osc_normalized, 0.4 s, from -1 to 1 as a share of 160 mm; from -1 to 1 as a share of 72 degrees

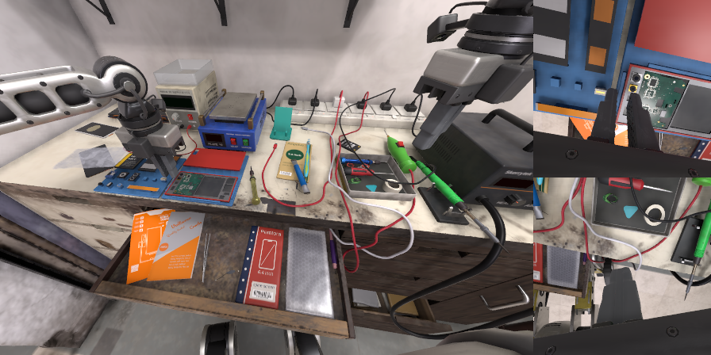R 330 -300 271, 0 0 -100, 17 -98 0, 0. L 474 183 129, 0 0 -100, -29 -96 0, 13. Base. Head -8 45. Camera 121 -11 432, 70 -10 -71, -14 -99 0

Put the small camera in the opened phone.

[0.000, 0.000, 0.000, 0.000, 0.000, 0.000, 1.00, -0.019, 0.531, 0.065, -0.001, -0.002, 0.007, 0.77, 0.000, 0.000, 0.000, 0.000, 0.000]
